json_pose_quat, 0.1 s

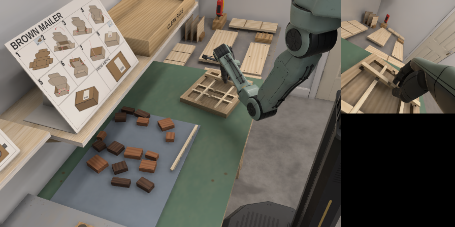R 410 -485 54, 0 -3 -100, -22 -98 3, 6, tips 20 43 148, 31 69 150, 7 69 149, -13 52 68. Base. Camera 122 996 1050, 30 -71 -64, -93 -36 -3
{"arm": {"position": [0.410, -0.485, 0.054], "rotation": [0.016, 0.994, -0.110, 0.003], "gripper": 0.006, "thumb": [0.020, 0.043, 0.148], "index": [0.031, 0.069, 0.150], "middle": [0.007, 0.069, 0.149], "ring": [-0.013, 0.052, 0.068]}, "base": [0.000, 0.000, 0.000]}

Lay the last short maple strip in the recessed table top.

{"arm": {"position": [0.411, -0.485, 0.052], "rotation": [0.023, 0.995, -0.101, 0.006], "gripper": 0.000, "thumb": [0.024, 0.064, 0.141], "index": [0.029, 0.058, 0.145], "middle": [0.007, 0.058, 0.145]}}
